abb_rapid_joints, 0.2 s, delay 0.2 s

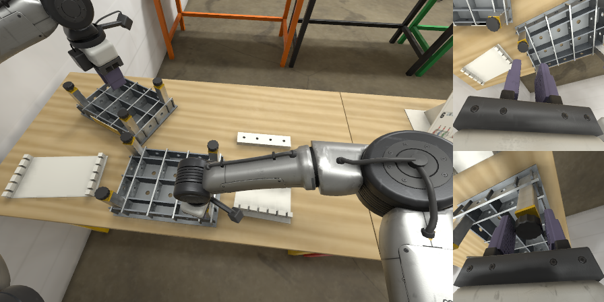R joints 96 -8 -110 104 91 -68 -163, 327 141 164, 0 0 -100, -100 -6 0, 46. L joints 110 70 -98 99 98 -99 11, 484 451 362, 0 0 -100, -30 -95 0, 24. Torso joints 373. Base. Head 23 60. Camera 221 26 705, 46 19 -87, 39 -92 0
T_ROB_R: MoveAbsJ [95.7,-8.1,-110.2,104.0,90.6,-68.2,-162.6], vmax, fine, tool0;
T_ROB_R: g_MoveTo 45.6;
T_ROB_L: MoveAbsJ [109.9,70.4,-98.5,98.9,98.1,-99.0,11.2], vmax, fine, tool0;
T_ROB_L: g_MoveTo 24.3;
Set_torso [373.1];
Set_base [0.0,0.0,0.0];
Set_head [23.0,60.2];

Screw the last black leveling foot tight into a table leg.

T_ROB_R: MoveAbsJ [95.7,-8.0,-110.1,104.0,90.6,-68.2,-163.0], vmax, fine, tool0;
T_ROB_R: g_MoveTo 5.6;
Set_base [0.0,-0.1,0.0];
